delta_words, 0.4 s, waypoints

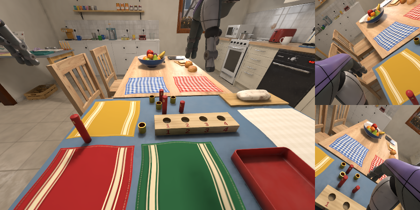R 94 54 263, 0 100 0, -5 0 100, 96, tips 15 -12 123, 23 106 124, 6 106 125, -10 40 70. L -318 65 234, 0 100 0, 5 0 -100, 96, tips 15 12 123, 21 -106 124, 4 -106 125, -13 -107 122. Base. Camera 332, 0 57 82, 100 0 0

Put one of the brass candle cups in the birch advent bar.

R left 8 down 7 away 2 close 14t500511501i501485501m500488500r500501496 B500500500
